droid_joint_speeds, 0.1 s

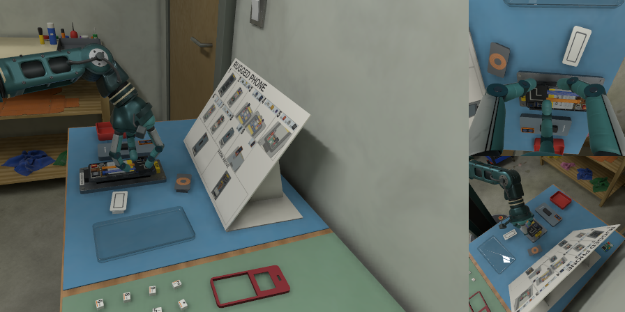R joints -2 9 84 -32 -66 -126, 488 -41 66, 2 -2 -100, -70 71 -2, 41, tips 0 -29 152, 25 14 152, -25 14 152. Torso joints 813. Base. Camera 178 -693 498, 61 62 -49, 75 -66 9

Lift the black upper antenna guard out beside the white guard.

[-0.07, 0.25, -0.39, -0.06, 0.04, 0.20, 0.70, 0.000, 0.000, 0.000, 0.000, 0.000, 0.000, 0.000, 0.000, 0.000, 0.000, 0.000, 0.000, 0.00]
